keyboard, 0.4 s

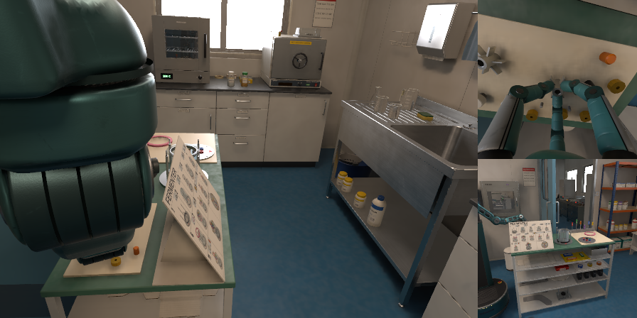R -340 615 748, 0 100 0, -24 0 -97, 14, tips 0 -15 153, 13 8 153, -13 8 153. Base. Camera 655, 2 43 90, 100 -5 0

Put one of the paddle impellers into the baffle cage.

> d2 r32 w1 x14 thumb 0 5 -3 index -7 -4 -4 middle 6 -4 -4
